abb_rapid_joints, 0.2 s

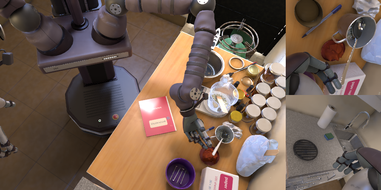R joints -17 3 3 107 -40 46 36, 577 -194 1257, 0 0 -100, 100 0 0, 114, tips 15 -24 137, 21 109 141, 4 109 141, -13 110 136, -28 111 118. L joints 66 60 60 103 36 -40 81, 698 428 917, 98 22 1, 0 -4 100, 25, tips 15 -22 140, 24 -62 141, 6 -62 140, -9 -32 70, -22 -32 63. Torso joints 587. Camera 851 97 1833, -43 12 -89, 25 97 1
T_ROB_R: MoveAbsJ [-17.2,2.9,2.9,106.8,-40.4,46.0,35.8], vmax, fine, tool0;
T_ROB_R: g_MoveTo 114.2;
T_ROB_R: Set_thumb [15.1,-24.4,137.4];
T_ROB_R: Set_index [21.0,109.2,140.6];
T_ROB_R: Set_middle [3.9,109.5,140.5];
T_ROB_R: Set_ring [-12.6,110.0,135.9];
T_ROB_R: Set_little [-28.1,111.1,118.1];
T_ROB_L: MoveAbsJ [66.0,60.3,59.8,102.7,35.7,-40.3,81.4], vmax, fine, tool0;
T_ROB_L: g_MoveTo 25.2;
T_ROB_L: Set_thumb [15.4,-22.2,139.6];
T_ROB_L: Set_index [23.9,-62.4,140.6];
T_ROB_L: Set_middle [6.1,-62.3,140.2];
T_ROB_L: Set_ring [-9.1,-32.4,70.3];
T_ROB_L: Set_little [-21.9,-31.9,62.9];
Set_torso [587.4];

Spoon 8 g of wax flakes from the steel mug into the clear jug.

T_ROB_L: MoveAbsJ [70.0,71.8,66.4,103.6,26.7,-48.5,97.9], vmax, fine, tool0;
T_ROB_L: g_MoveTo 25.5;
T_ROB_L: Set_thumb [15.4,-21.9,139.6];
T_ROB_L: Set_index [24.0,-62.6,140.7];
T_ROB_L: Set_middle [6.1,-62.5,140.3];
T_ROB_L: Set_ring [-9.1,-32.4,70.4];
T_ROB_L: Set_little [-21.9,-31.9,63.0];
